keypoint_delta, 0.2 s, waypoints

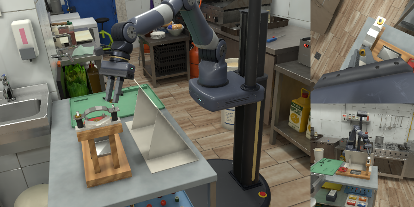R -177 397 883, -25 85 -47, -87 1 49, 20. Base. Camera 1556, -4 43 90, 100 8 0

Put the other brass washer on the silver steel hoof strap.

R500500498496501504504501499 B500500500
